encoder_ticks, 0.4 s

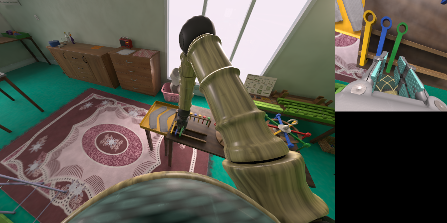R joints 117 -6 -3 108 33 -10 -1, 664 -203 73, 1 0 -100, -47 -88 0, 28. Torso joints 776. Base. Head -8 46. Camera 130 -12 870, 69 -10 -72, -14 -99 0
3379,1976,2014,3277,2426,1936,2042,28,776,0,0,2048,1958,2572

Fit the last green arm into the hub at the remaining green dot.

3362,1982,2015,3268,2427,1945,2043,28,776,0,0,2048,1960,2573
